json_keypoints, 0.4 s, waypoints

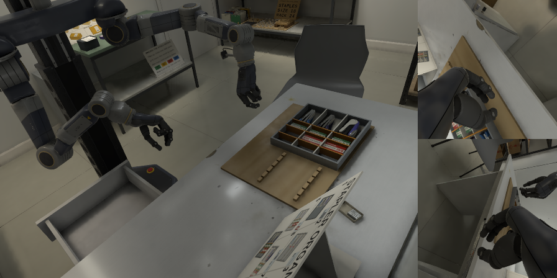R 479 38 819, 57 -8 -82, 11 99 -3, 16, tips 15 31 124, 24 62 125, 7 62 125, -10 40 66, -21 39 60. L 624 380 855, 31 40 -86, -14 92 38, 16, tips 15 -32 124, 23 -62 126, 6 -62 126, -10 -40 66, -22 -39 59. Base. Camera 1182 -319 1397, -62 49 -61, 71 69 -16
{"right": {"points": [411.3, 47.9, 917.9, 477.2, 20.0, 819.9, 481.1, 55.8, 818.9], "thumb": [14.8, 31.2, 124.3], "index": [23.8, 62.5, 125.0], "middle": [6.5, 62.1, 125.0], "ring": [-9.7, 40.3, 65.9], "little": [-21.3, 39.3, 59.5]}, "left": {"points": [586.6, 331.5, 957.9, 621.7, 396.1, 861.4, 626.7, 363.6, 848.0], "thumb": [15.0, -31.5, 124.4], "index": [23.5, -62.2, 125.8], "middle": [6.5, -62.0, 125.5], "ring": [-10.0, -40.3, 66.0], "little": [-21.7, -39.0, 59.1]}, "base": [0.0, 0.0, 0.000]}

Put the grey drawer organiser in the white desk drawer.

{"right": {"points": [553.2, 163.3, 949.8, 592.7, 121.9, 842.8, 594.9, 156.9, 836.0], "thumb": [15.1, 31.5, 123.8], "index": [23.4, 62.8, 125.0], "middle": [6.6, 62.3, 125.1], "ring": [-9.7, 40.3, 66.6], "little": [-21.0, 39.3, 60.2]}, "left": {"points": [586.3, 331.7, 958.1, 621.4, 396.4, 861.7, 626.4, 363.7, 848.2], "thumb": [15.2, -30.8, 124.6], "index": [23.5, -61.9, 126.1], "middle": [6.3, -62.1, 125.8], "ring": [-10.0, -40.4, 66.4], "little": [-21.5, -39.0, 59.2]}, "base": [1.2, 0.7, 0.000]}
